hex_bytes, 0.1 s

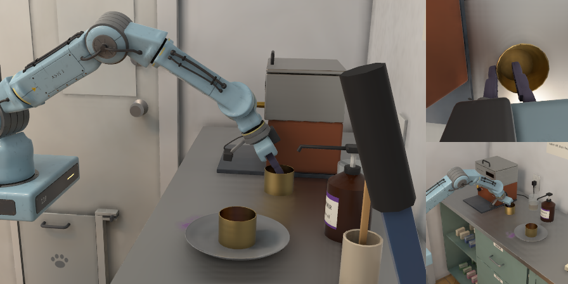R 163 408 1202, 53 85 2, 4 0 -100, 24. Camera 456, 0 28 96, 100 -1 0

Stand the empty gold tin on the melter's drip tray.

8017FC802800800800FFF
